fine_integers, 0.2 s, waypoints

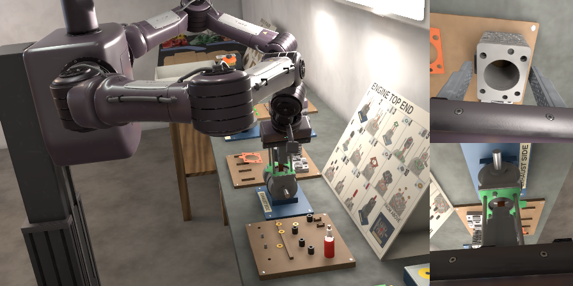R 476 -29 131, -1 47 -88, -100 -2 0, 0. L 558 274 59, 0 0 -100, 100 1 0, 72. Base. Camera 278 -1108 630, 3 93 -38, 99 -8 -11
47633,-2927,13098,-19714,19336,4919,0,55813,27375,5877,-22117,-22306,15,7201,0,0,0

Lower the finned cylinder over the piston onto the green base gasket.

47663,-2911,13098,-19708,19325,4917,0,55803,27435,5890,-22083,-22439,19,3201,1,15,2
